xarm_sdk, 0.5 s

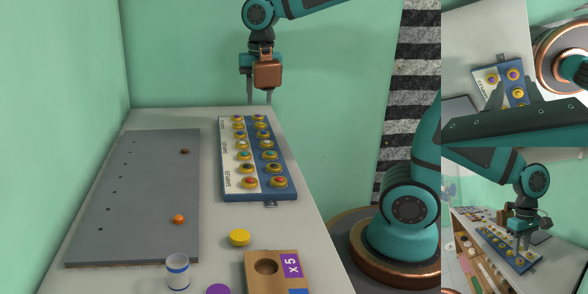R 459 -100 78, 0 0 -100, -98 -18 0, 41. Camera 401 948 414, 14 -90 -42, -99 -15 -2
arm.set_servo_cartesian([459.2, -100.0, 78.0, 179.9, 0.1, -79.5])
arm.set_gripper_position(319)

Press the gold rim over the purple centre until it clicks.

arm.set_servo_cartesian([427.5, -105.0, 143.4, 179.9, 0.2, -79.5])
arm.set_gripper_position(847)
